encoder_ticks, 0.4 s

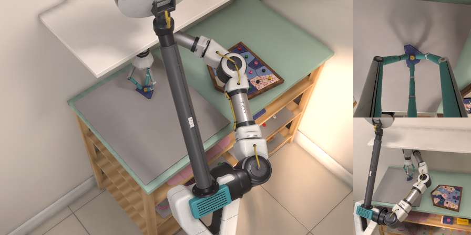R joints 145 20 -93 63 -74 103 -34, 756 -44 44, 0 0 -100, -22 -98 0, 23, tips 0 -18 199, 15 9 199, -16 9 199. Torso joints 14. Base. Camera -341 362 1445, 52 -26 -81, -45 -89 0
3694,2278,986,2763,1207,3220,1665,23,0,-18,199,15,9,199,-16,9,199,14,0,0,2048

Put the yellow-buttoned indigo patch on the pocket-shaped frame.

3682,2286,975,2783,1205,3198,1673,15,0,-14,199,11,7,199,-11,7,199,14,0,0,2048
